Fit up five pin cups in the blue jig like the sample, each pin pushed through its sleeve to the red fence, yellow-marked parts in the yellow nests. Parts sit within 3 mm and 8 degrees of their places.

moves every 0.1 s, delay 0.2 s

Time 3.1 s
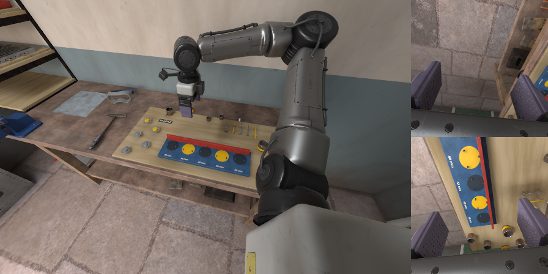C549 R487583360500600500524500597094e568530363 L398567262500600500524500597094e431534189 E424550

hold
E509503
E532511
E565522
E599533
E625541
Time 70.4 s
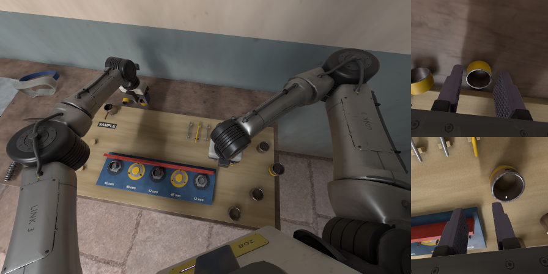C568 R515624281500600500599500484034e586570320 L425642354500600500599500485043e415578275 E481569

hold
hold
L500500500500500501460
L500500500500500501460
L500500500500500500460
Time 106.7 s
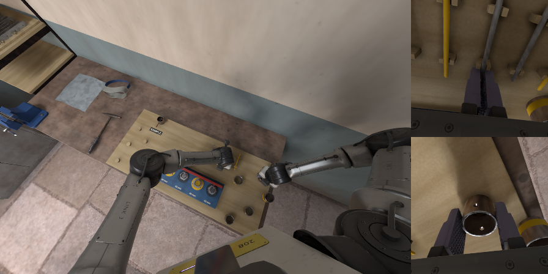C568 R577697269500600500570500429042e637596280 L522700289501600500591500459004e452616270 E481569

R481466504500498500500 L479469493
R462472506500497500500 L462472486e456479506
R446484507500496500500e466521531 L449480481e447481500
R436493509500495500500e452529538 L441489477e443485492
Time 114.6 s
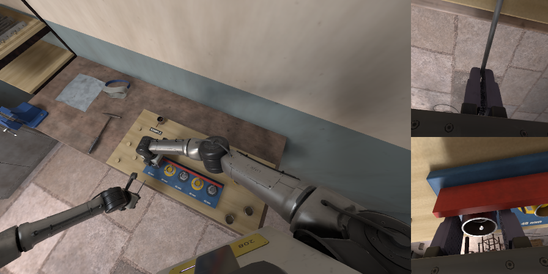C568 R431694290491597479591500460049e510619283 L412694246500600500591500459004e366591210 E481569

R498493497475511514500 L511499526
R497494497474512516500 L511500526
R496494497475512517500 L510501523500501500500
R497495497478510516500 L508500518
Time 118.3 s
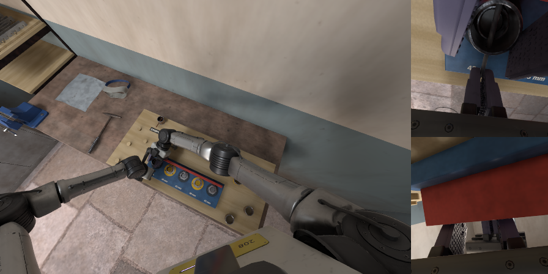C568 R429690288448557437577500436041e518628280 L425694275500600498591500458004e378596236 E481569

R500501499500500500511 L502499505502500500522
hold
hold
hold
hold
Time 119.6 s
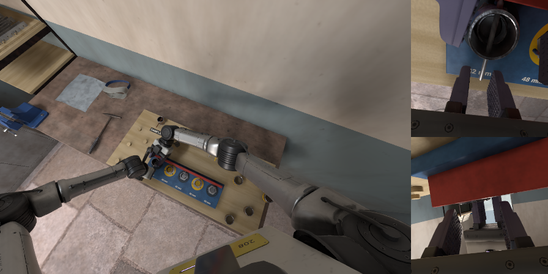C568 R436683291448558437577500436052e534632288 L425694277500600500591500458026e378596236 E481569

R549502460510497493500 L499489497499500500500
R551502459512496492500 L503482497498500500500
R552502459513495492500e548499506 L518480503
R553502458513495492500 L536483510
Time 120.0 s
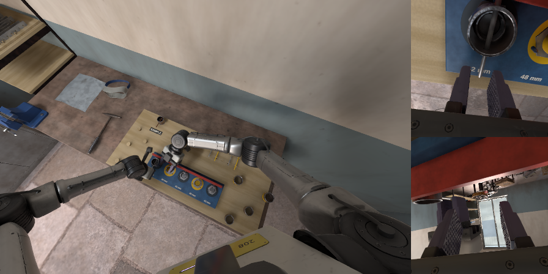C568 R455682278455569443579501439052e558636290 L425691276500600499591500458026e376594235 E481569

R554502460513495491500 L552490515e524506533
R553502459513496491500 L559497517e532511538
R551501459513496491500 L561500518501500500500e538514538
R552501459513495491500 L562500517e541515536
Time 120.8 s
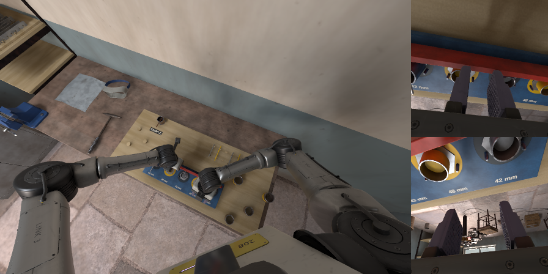C568 R499684244481594472587503450052e585637286 L467685287500600499591500458026e404602261 E481569

R550501462513496492500 L559507516e553515519
R545503465512496492500 L554511515e551515514
R536512473511496493500 L543516512501500500500e544515508
R523520482508497495500 L530518509e533513503
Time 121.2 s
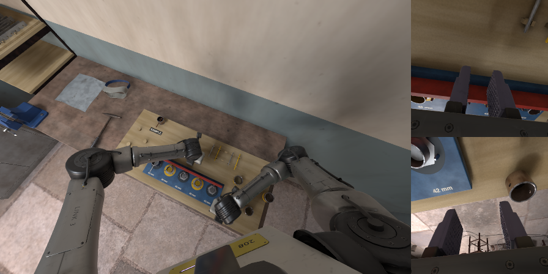C568 R520684227493599489589502455052e591642277 L492688294500600499591500458026e426608269 E481569

R511521491505498497500 L515517505
R505516497502499498500 L506514502
R501508500 L500508501
hold
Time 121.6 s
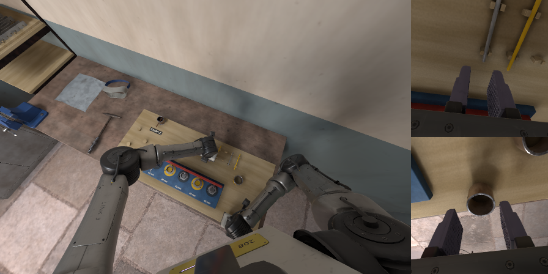C568 R529691221500600500591500459052e593644272 L503695297500600499591500458026e436612270 E481569

hold
hold
L501505499500500499492
L501511498
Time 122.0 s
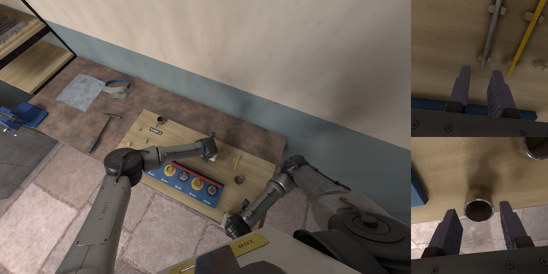C568 R529692221500600500591500459052e593644272 L503696298500600500591500458026e436613270 E481569

L501513498
L500510500
L500506500
hold
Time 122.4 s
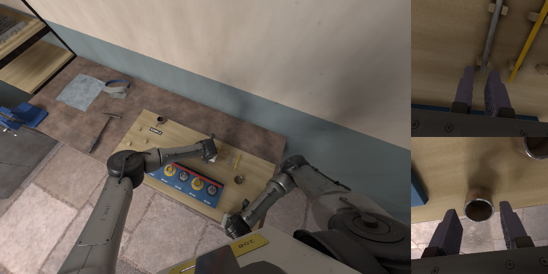C568 R529692221500600500591500459052e593644272 L504700297501600500591499458018e437616268 E481569

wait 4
L500500500500500500482
hold
hold
hold
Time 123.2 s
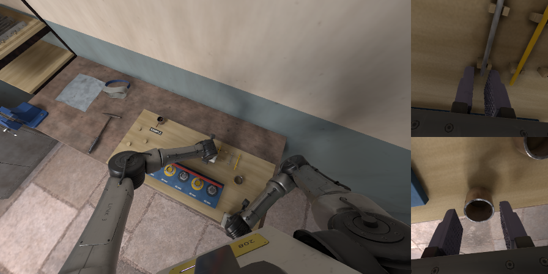C568 R529692221500600500591500459052e593644272 L504701297501600500591499458018e437616268 E481569

hold
hold
hold
hold
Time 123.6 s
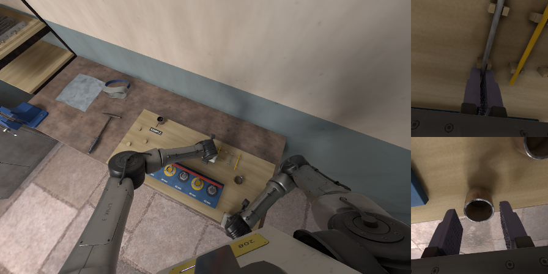C568 R529692221500600500591500459052e593644272 L504701297501600500591499458004e437616268 E481569

R500500500500493500500 L500494500
R500500500500481500500 L500484500
R499500501500471500500e483494519 L494473493
R499500501500468500500 L484466481e469479504
R499500500500468500500 L473469467
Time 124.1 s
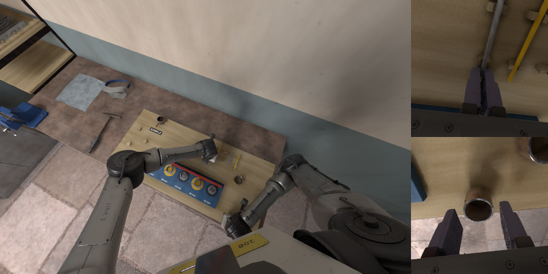C568 R529692221500600500597500475052e589643276 L504697297501600500591499458004e434613269 E481569

R499500499500468500500e479492519 L464480455
R500500499499468500500 L460491447
R499501500500468500500e476491519 L457497444
R500501500500475500500 L457500444
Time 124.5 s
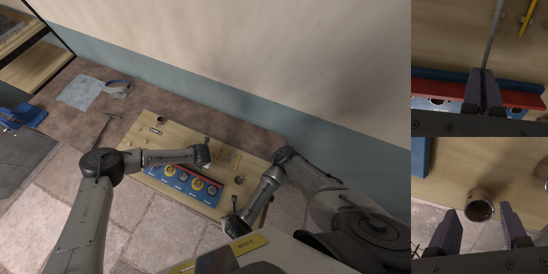C568 R529692221500600500598500522052e580640284 L492686282501600500591499458004e415607265 E481569

R500500500500487500500 L457501444e456499469
L458501445e458497466
L458501445e459497462
L457501446500500501500e460497457
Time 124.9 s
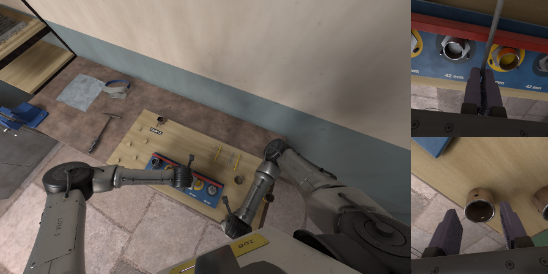C568 R529692221500600500587500549052e575638287 L474685259501600500591499458004e396607252 E481569

L458501446e459502444
L464505453e465507438
L472515463e476510443
L482520477e488509463
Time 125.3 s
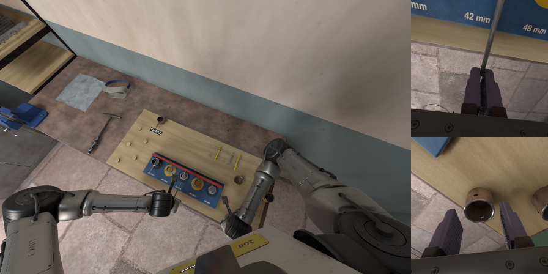C568 R529693221500600500587500549052e575638287 L456686237500600500591500458004e380607230 E481569

L491520489e498507484
L497515497
hold
hold
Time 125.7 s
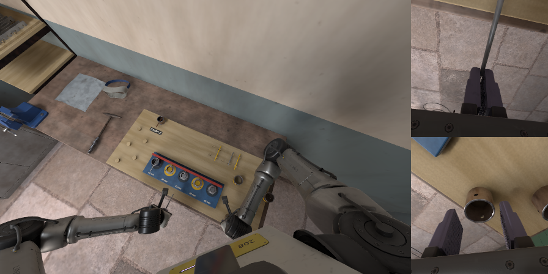C568 R529693221500600500587500549052e575638287 L450693228500600500591500458004e377610220 E481569

hold
R500506499500497500500e505503496
R500513499500495500500e510506491
R500515499e509505492
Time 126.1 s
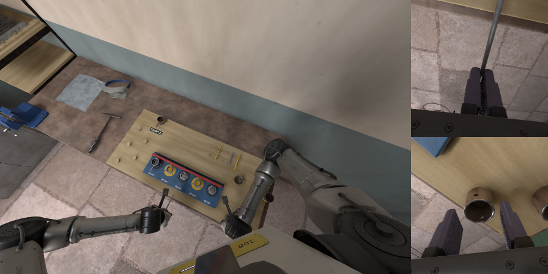C568 R529693221500600500587500549052e576639287 L450694228500600500591500458004e377611220 E481569

R500511500
R500506500
hold
hold
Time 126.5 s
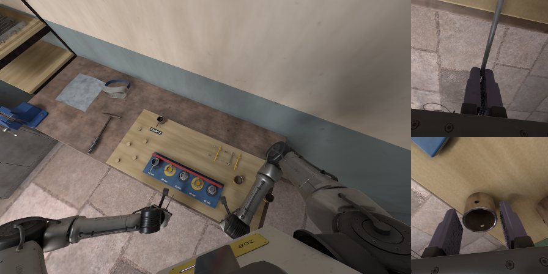C568 R529698221500600500585500553052e578640284 L450694228500600500591500458004e377611220 E481569

hold
R500500501500500500460
R500500501500500500460
R500500500500500500460
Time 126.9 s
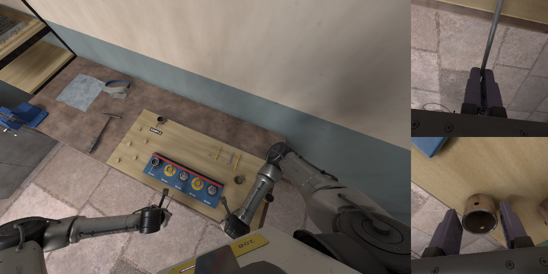C568 R529698221500600500585500553052e578640284 L450694228500600500591500458004e377611220 E481569

hold
hold
R500500500500500500460
R500500500500500500490
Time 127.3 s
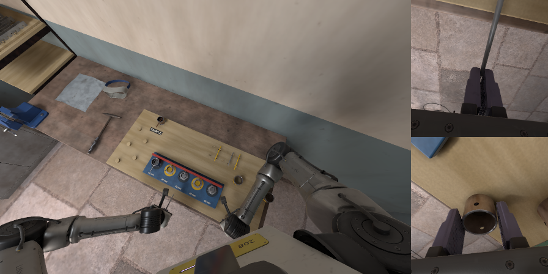C568 R529698221500600500585500553042e578640284 L450694228500600500591500458004e377611220 E481569

R500500500500500500490
R500498500500500500490
R500490500
R499479501500501500500
R496464503500506500500e499497505
R491456508500512500500e496497505
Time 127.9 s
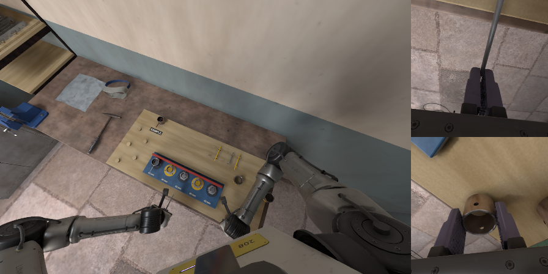C568 R529696221500600500585500553042e579640285 L450694228500600500591500458004e377611220 E481569

R475466522500517500500e492495508
R460483535500520500500e487494510
R451494544500521500500e483493511
R449498545500521500500e482494509
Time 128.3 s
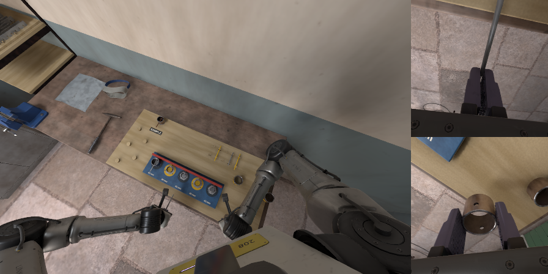C568 R522681227500600500593500536042e576638288 L450694228500600500591500458004e377611220 E481569

R450500544500521500500e480495507
R450500544500522500500e477496505
R449500544501522501500e475497505
R450500544501521501500e472497503
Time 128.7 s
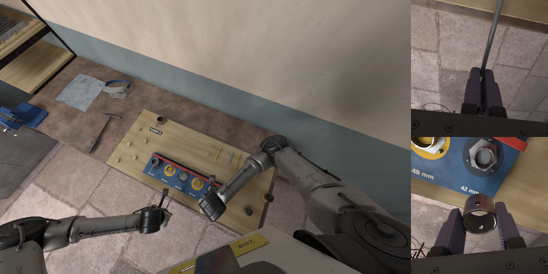C568 R501680245501600499600499506042e567636291 L450694228500600500591500458004e377611220 E481569

R451500543501520500500e471496502
R453501541500520500500e470496500
R462509534500518501500e475499497
R473517525501514501500
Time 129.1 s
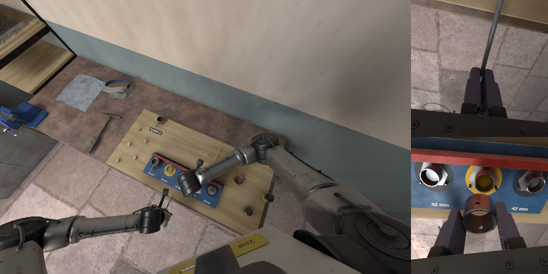C568 R480680263501600499597499475042e555634292 L450694228500600500591500458004e377611220 E481569

R486520513501508500500
R494517505501504500500
R499510501
hold
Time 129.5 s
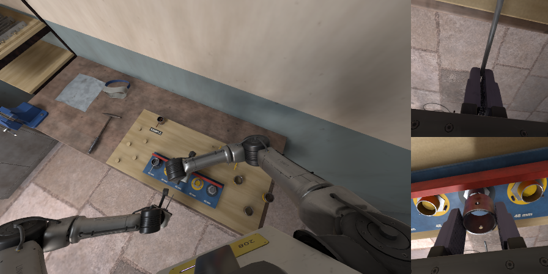C568 R470686272500600499591499459042e550635290 L450694228500600500591500458004e377611220 E481569

R500501500500500500500
hold
R500500499
hold
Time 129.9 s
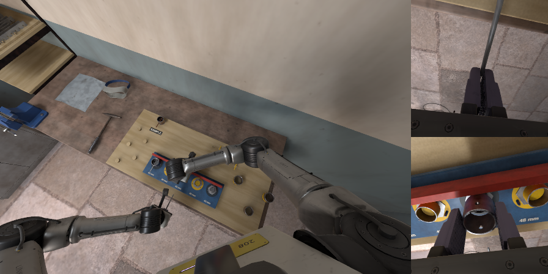C568 R470688272500600500591500458042e550636289 L450694228500600500591500458004e377611220 E481569

hold
R500501501500499500500
R500503501500497500500
R500505501500496500500
R500506500500496500500
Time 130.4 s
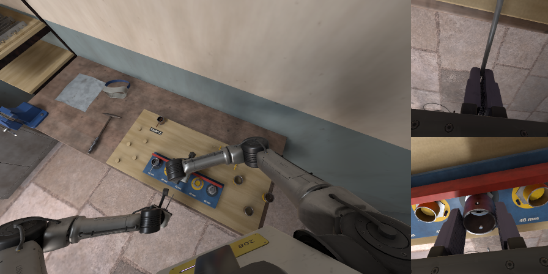C568 R470689272500600500591500459042e550636289 L450694228500600500591500458004e377611220 E481569

R500506500500496500500
R500505500500497500500
R500505500
R500506500
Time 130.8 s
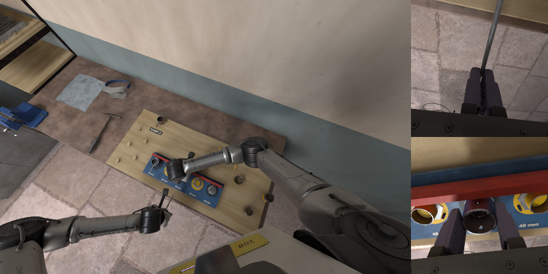C568 R470691273500600500593500464042e550636289 L450694228500600500591500458004e377611220 E481569

R500506500
R500503500
R500499500
hold
